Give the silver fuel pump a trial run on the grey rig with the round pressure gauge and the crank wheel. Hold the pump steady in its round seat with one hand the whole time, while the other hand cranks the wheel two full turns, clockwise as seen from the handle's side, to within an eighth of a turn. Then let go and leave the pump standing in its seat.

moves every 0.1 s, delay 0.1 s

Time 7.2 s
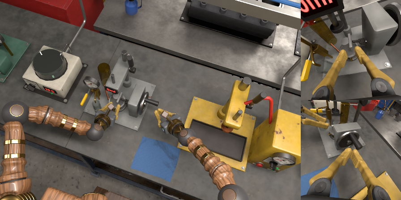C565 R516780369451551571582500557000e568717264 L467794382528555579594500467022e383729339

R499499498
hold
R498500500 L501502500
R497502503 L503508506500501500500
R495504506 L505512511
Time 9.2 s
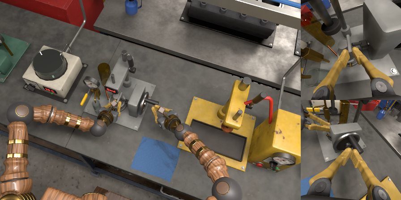C565 R513784375451551570582500558000e565720270 L469800389529555579594500466009e386733340

R505493512
R509494523
R511500532
R514510539
R515522541
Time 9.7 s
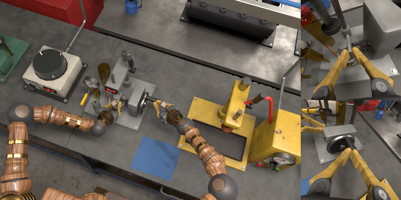C565 R516783382450551570582500558000e561722274 L469800388529555579594500466009e386733340

R514534537 L499501499
R512544530
R506552517500500500500
R500555505
R496552492
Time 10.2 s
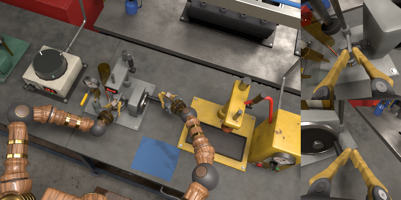C565 R522797399450552569581500558000e552740286 L469800388529555579594500466009e386733340

R495546482e490545503
R492536471e504531494
R487524461e515518487
R483508455
R481494452
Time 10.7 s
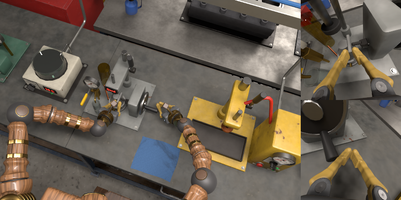C565 R520816392450552570582501558000e556752283 L469800388529555579594500466009e386733340

R480478453
R481465455500500500500
R484453463
R488447473
R493444486
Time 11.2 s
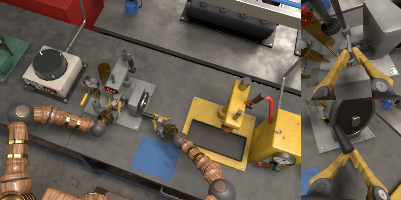C565 R513807373451551570582500557000e568740272 L469800388529554579594500466009e386733340

R498445497
R503450510
R508458521
R512472534
R515487541
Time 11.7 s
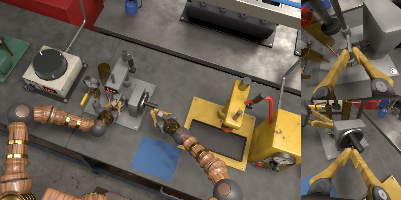C565 R512786373450551570582501558000e565721269 L469800389529554579594500466009e386733340

R517503545
R517517544
R515531539
R512542533
R507550522
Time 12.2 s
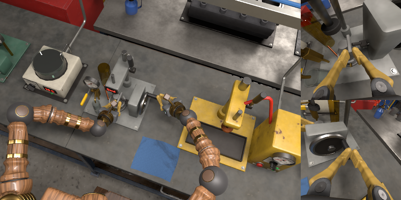C565 R520788393450552569581501558000e555728281 L469800388529554579594500465009e386733340

R502555509500500500500
R498553496e477561514
R497549485500501499500
R494540473
R489529464
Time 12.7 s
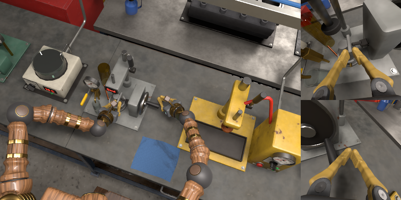C565 R521809398450552569581501558000e550748287 L469800388529554579594500465009e386733340

R483513456
R481499453
R480483452501500500500
R480469454
R483457461
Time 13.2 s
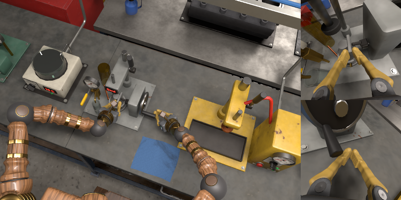C565 R516815381451552570582500557000e563747277 L469800388529554579594500466009e386733340

R486449469
R492445482
R496445493
R501451505
R504459512 L499501498
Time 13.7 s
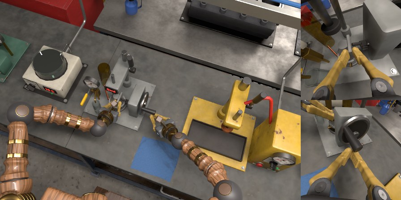C565 R512795370451552570582500557000e568728269 L469800389529554579594500466009e386733340

R506471517
R506483516
R504491510
hold
hold
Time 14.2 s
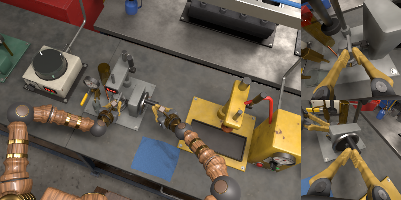C565 R514783376450551570582500558000e563718271 L469800389529554579594500466009e386733340

hold
hold
hold
R500501499
hold
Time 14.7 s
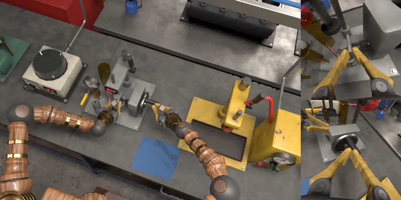C565 R514783377451551570582500558000e563718271 L469800389529554579594500466009e386733341

hold
L499500498500500500512
hold
hold
hold
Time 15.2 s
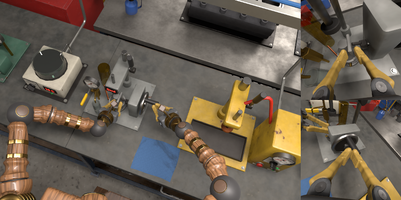C565 R514783377451551570582500558000e563719271 L469800388529554579594500466021e386733341

R501500498 L499499498
R504497493 L498497494
R509492487 L496493488
R514484477 L493485478
R520477469500500500540 L489478469
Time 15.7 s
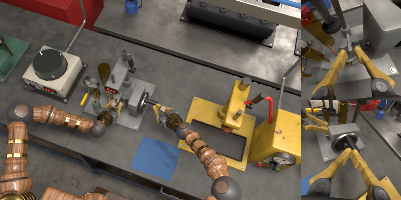C565 R515782375451551570582500557000e564718269 L469799387529554579594500466021e385733340

R524473463500500500540 L483471462
R526472461499500500540 L479466460500499500540
R524474463499500500540 L477464462500499501540
R520477468499500500540 L479466468500500501540
R515483476500500500540 L482473476500500501540
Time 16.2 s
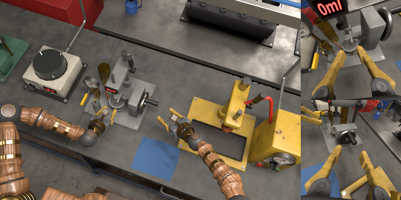C565 R525772361451551570582500557058e570708253 L462787372529554579594500466040e377725337

R510489484500500500528 L487481484500500500540
R505494491 L492489491
R502497495
hold
hold
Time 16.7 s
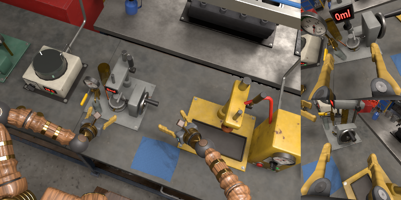C565 R529767354451551570582500557100e572705245 L456779366529554579594500466100e371720334

hold
hold
hold
hold
hold
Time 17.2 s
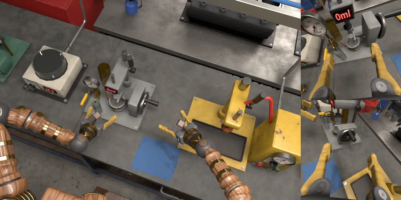C565 R529767354451551570582500557100e572705245 L456779366529554579594500466100e371720334

R500498498 L501500498
hold
hold
hold
hold
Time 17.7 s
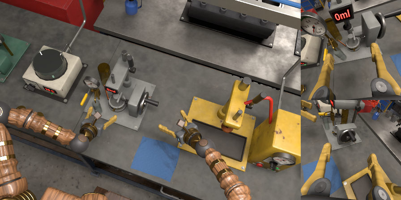C565 R530767354451551570582500557100e572705245 L457779366529554579594500466100e372720335

hold
hold
hold
hold
hold
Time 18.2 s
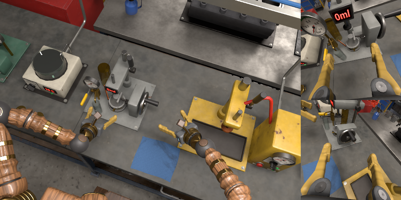C565 R530767354451551570582500557100e572705245 L457779366529554579594500466100e372720335

hold
hold
hold
hold
hold
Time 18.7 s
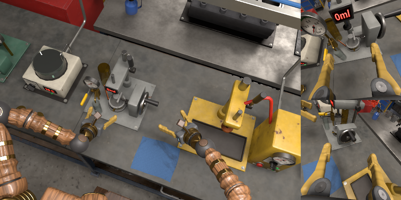C565 R530767354451551570582500557100e572705245 L457779366529554579594500466100e372720335

hold
hold
hold
hold
hold
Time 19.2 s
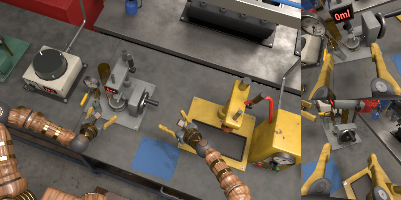C565 R530767354451551570582500557100e572705245 L457779366529554579594500466100e372720335

done
